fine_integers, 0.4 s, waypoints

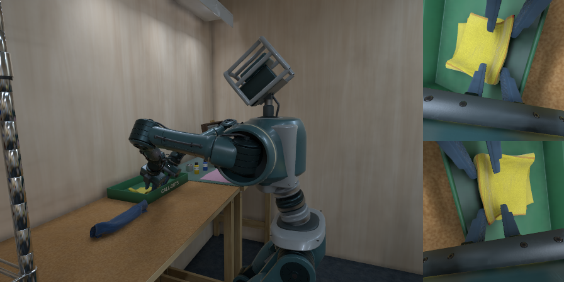R 590 -86 41, 43 34 -84, 88 3 47, 26. L 588 -10 41, 45 -31 -84, -88 -3 -47, 26. Base. Camera -174 912 434, 42 -89 -14, -90 -43 -2
59040,-8564,4144,19351,21804,8535,2607,58811,-1025,4088,-20016,21018,-8430,2618,0,0,0

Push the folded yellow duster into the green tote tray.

56970,-8518,9166,20223,22334,7714,2607,56699,-1100,9032,-20906,21542,-7587,2618,7,15,1
